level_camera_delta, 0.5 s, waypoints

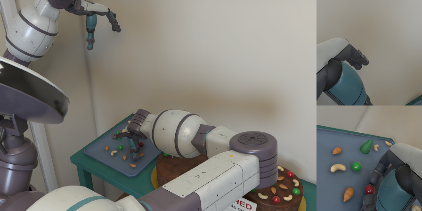R -115 872 1081, -1 100 4, -21 -4 98, 14, tips 25 34 133, 26 82 135, 9 54 93. L -217 437 1245, 13 98 18, -63 22 -74, 119, tips 22 14 152, 30 -130 154, 6 -130 154. Camera 1726, -1 52 86, 100 2 0

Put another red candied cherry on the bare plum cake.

R500501499500500500492t499505500i501494500m500500499 L500500500
